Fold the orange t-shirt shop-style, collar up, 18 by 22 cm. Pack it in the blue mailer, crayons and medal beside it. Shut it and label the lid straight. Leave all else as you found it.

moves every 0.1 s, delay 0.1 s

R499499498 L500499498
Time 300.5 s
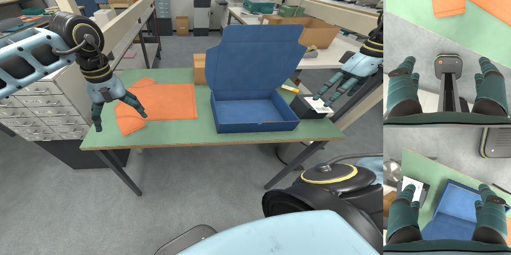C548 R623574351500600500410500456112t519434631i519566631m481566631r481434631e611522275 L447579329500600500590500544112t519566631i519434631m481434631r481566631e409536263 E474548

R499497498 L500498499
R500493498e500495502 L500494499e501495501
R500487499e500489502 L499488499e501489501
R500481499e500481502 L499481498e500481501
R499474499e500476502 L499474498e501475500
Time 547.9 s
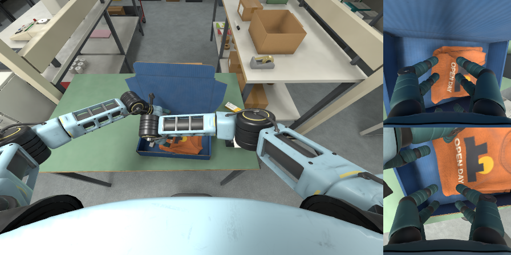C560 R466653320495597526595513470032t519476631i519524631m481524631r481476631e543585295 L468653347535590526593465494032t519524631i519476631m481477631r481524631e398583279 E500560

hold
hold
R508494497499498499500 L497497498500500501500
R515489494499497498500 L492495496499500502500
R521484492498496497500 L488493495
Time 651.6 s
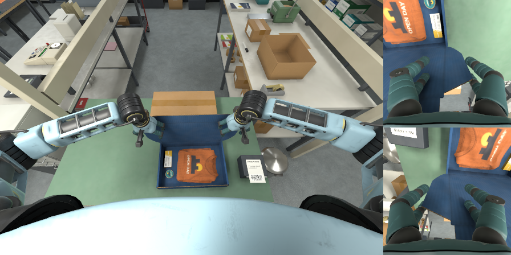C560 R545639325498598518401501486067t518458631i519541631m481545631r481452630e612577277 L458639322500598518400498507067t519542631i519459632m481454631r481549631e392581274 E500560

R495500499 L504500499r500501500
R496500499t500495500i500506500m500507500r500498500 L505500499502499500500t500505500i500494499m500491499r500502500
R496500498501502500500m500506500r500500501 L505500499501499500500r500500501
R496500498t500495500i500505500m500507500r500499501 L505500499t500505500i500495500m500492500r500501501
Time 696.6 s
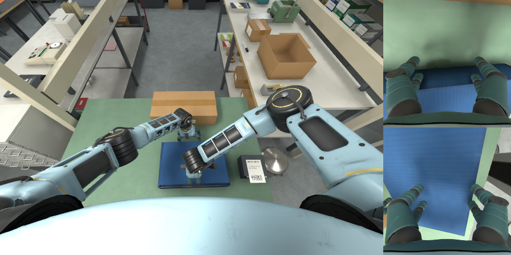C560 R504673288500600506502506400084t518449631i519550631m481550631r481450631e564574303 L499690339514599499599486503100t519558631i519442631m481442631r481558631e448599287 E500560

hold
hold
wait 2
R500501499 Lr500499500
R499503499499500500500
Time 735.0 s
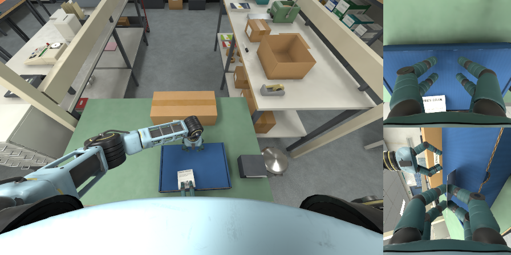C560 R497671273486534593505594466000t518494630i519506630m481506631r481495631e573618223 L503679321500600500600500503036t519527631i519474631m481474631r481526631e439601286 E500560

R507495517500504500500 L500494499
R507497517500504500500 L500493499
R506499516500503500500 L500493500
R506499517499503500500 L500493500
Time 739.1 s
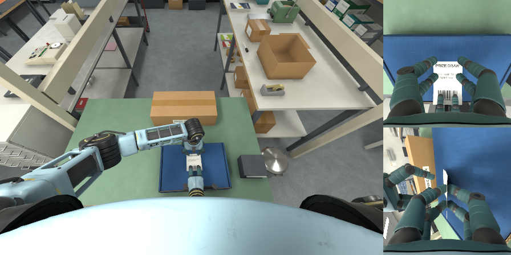C560 R505676291496554584503584446000t518494630i519506630m481506631r481495631e576618228 L503675314499600500600501504036t519527631i519474631m481474631r481526631e436601285 E500560

R500502498494500500500e501500503 L500505495
R500502498495500499500 L500505495
R500502498495500499500 L500505495
R500502498495500500500 L500505495
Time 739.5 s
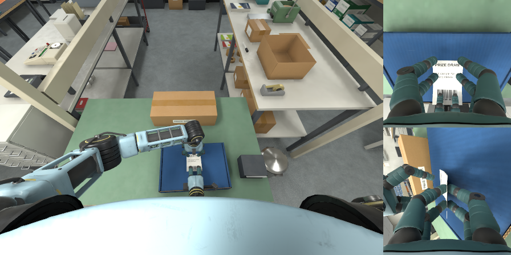C560 R505678291496559580504580441000t518494630i519506630m481506631r481495631e576618228 L503677313500600500600500505036t519527631i519474631m481474631r481526631e436602285 E500560

R500502498495500500500 L500504495
R500502498496500500500 L500504496
hold
Ri500488494m500483491
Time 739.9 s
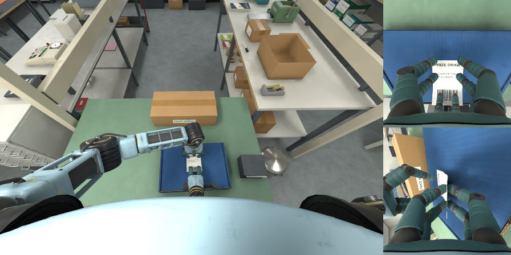C560 R505678291496564577504577436000t518494630i519506630m481506631r481495631e576618228 L503679312499600500600501505036t519527631i519474631m481474631r481526631e436602284 E500560

hold
hold
L501502499
L501506498500499499500
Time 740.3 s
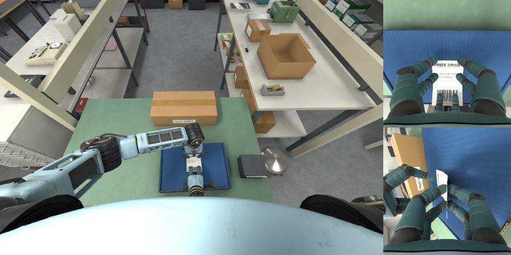C560 R505679291496564577504577436000t518494630i519506630m481506631r481495631e576618228 L504679312499600500600501505036t519527631i519474631m481474631r481526631e436602284 E500560

L501510498
L501511498
L500511499
L500509499
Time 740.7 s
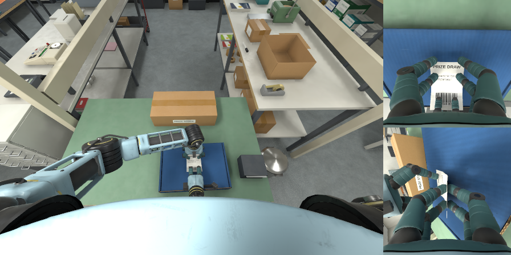C560 R505679291496564577504577436000t518494630i519506630m481506631r481495631e576618228 L504682311500600500600500506036t519527631i519474631m481474631r481526631e437603283 E500560

L500507499
L500505499
L500505499
hold
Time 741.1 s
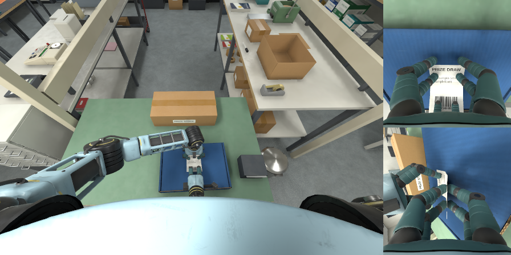C560 R505679291497564577504577436000t518494630i519506630m481506631r481494631e576618228 L504684312500600500600500506036t519526631i519474631m481474631r481526631e438604283 E500560

hold
L499504500
Lt499500500
L499503500
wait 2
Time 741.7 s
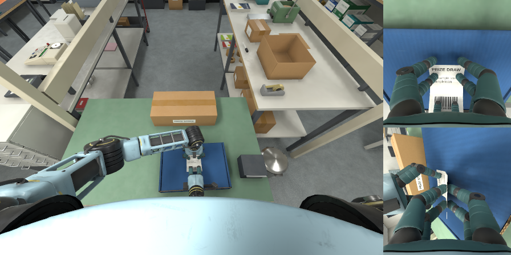C560 R505679291497564577504577436000t518494630i519506630m481506631r481494631e576618229 L504684312500600500600500506036t518526631i519474631m481474631r481526631e438604283 E500560

Lm500500501
Lt501500500
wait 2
Rt500505498i500494497m500491496r500509496
Rt500499500i500499500m500501500r500501500 Lr500500501
Rt500498500i500502500m500502500r500498500 Li500499500
Rt500496500i500504500m500504500r500496500
Rt500493500i500508500m500508500r500491500
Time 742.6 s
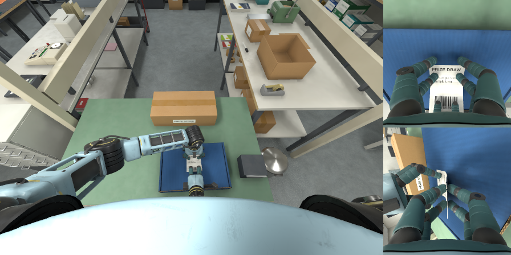C560 R505679291497564577504577436000t518493631i519507630m481507632r481493632e576618229 L504684312500600500600500506036t519526631i519474631m481474631r481526631e438604283 E500560

Rt500493500i500508500m500509499 Lt499500500
Rt500496500i500504500m500508499r500495499
Ri500501501m500505499 Lr500501500
hold
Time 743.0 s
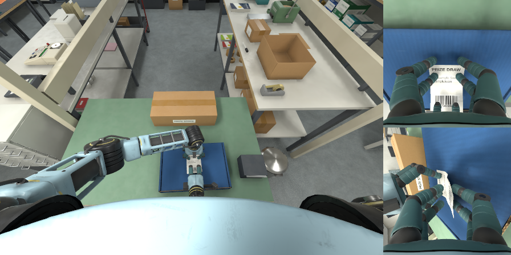C560 R505679291497564577504577436012t518486631i519515630m481516631r481486632e576618229 L504684312500600500600500506036t518526631i519474631m481474631r481526631e438604283 E500560

Li500500501m500499500
Rm500500499 Lt500500501
Rm500499500
Rm500498500 Lt500501501
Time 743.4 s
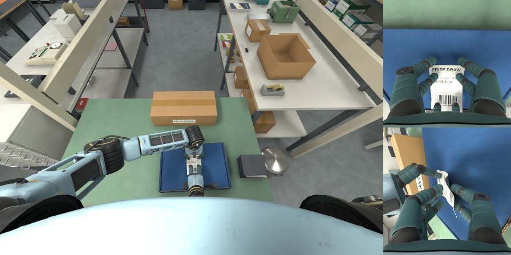C560 R505679291497564577504577436012t518486631i519514631m481518631r481486631e576618229 L504684312500600500600500506036t518526631i519474631m481474631r481526631e438604283 E500560

Rm500497500 L499504499
Lm500501500
Rm500497500
Lt501501500
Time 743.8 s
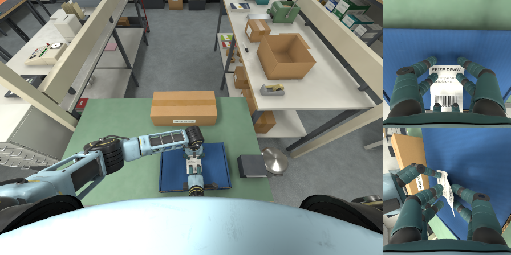C560 R505679291497564577504577436012t518486631i519514631m481516631r481486631e576618229 L504684312500600500600500506036t518526631i519474631m481474631r481526631e438604283 E500560

R500500498
R500499496
R500499494 Lt500501500r500499500
R500498493
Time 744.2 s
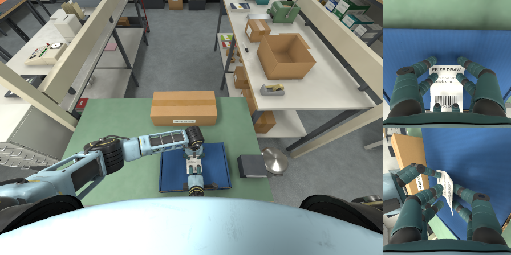C560 R505679290497564577504577436012t518486631i519514631m481515631r481486631e576618228 L504684312500600500600500506036t519526631i519474631m481474631r481526631e438604283 E500560

R500500500
R499500501m500498499
Li500501500
Rm500499499
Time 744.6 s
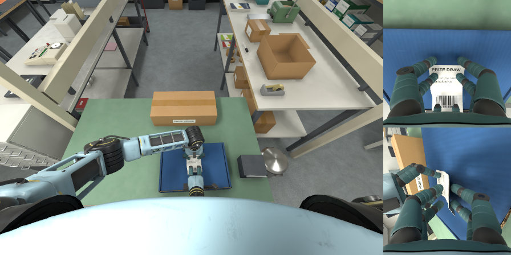C560 R505679290497564577504577436012t518486631i519514631m481514631r481486631e576618229 L504684312500600500600500506036t519526631i519474631m481474631r481526631e438604283 E500560

hold
hold
Lt500501500
Rm500501500 Lm500500499r500499499
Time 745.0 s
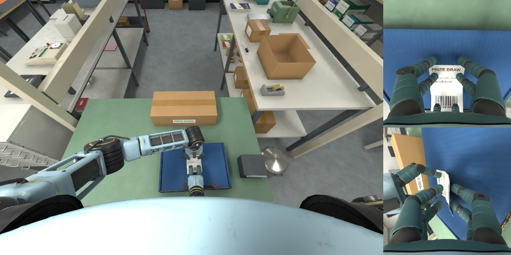C560 R505679290497564577504577436012t518486631i519514631m481513630r481486631e576618229 L504684312500600500600500506036t519526631i519474631m481474631r481526631e438604283 E500560

hold
L499505499
Rm500501500 L500506500
Lm500500501r500500501
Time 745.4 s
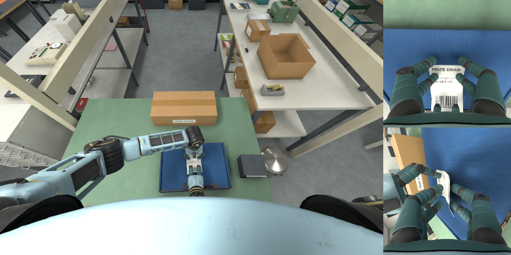C560 R505679290497564577504577436012t518486631i519514631m481514631r481486631e576618229 L504684312500600500600500506036t519526631i519474631m481474630r481525630e438604283 E500560

L500507500r500501501
hold
hold
Rm500500501
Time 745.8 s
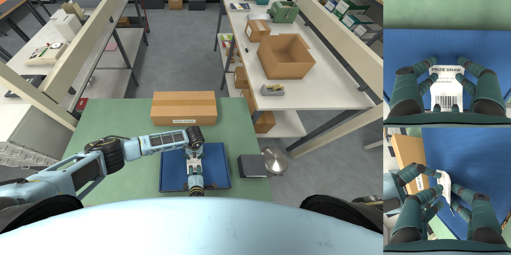C560 R505679291497564577504577436012t518486631i519514631m481515631r481486631e576618229 L504684312500600500600500506036t519526631i519474631m481474631r481525631e438604284 E500560

L499506499
hold
Lt499502501m500499501r500502501
hold
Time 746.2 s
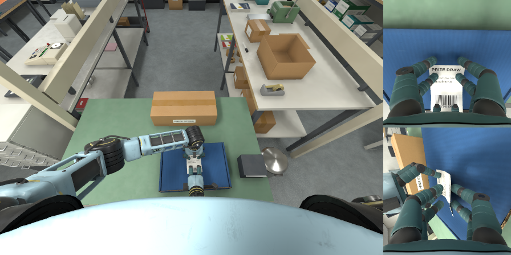C560 R505679291497564577504577436012t518486631i519514631m481515632r481486631e576618229 L504684312500600500600500506036t519526631i519474631m481474631r481525631e438604284 E500560

hold
R500500500499500500500
R500500501497500500500m500499499 Lt500501501
R500499501494500500500
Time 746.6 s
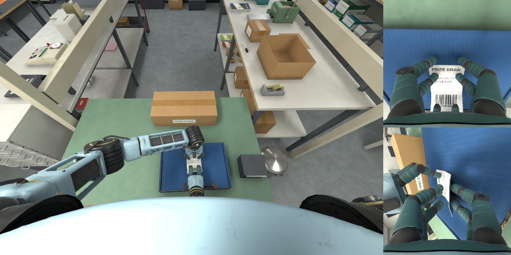C560 R505679290497564577504577436012t518486631i519514631m481515632r481486631e576618229 L504684312500600500600500506036t518526631i519474631m481474631r481525631e438604284 E500560

R500499500492499500500 Lr500503501
R500499499492499500500 Li500501501
R500499498492499500500
R500499498492500500500
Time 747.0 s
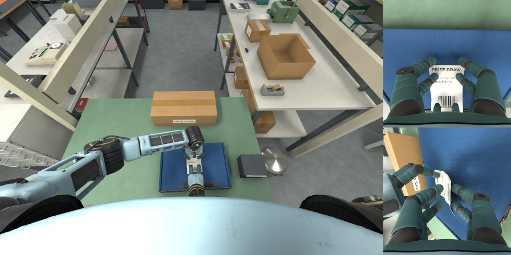C560 R505679291496569572504572431012t518486631i519514631m481514631r481486631e577618229 L504684312500600500600500506036t518526631i519474631m481474631r481526631e438604283 E500560

R500499498492500500500
R500499498492500500500m500501500 Lr500502500
R500500498492500499500 Lm500498500
R500499498492500499500
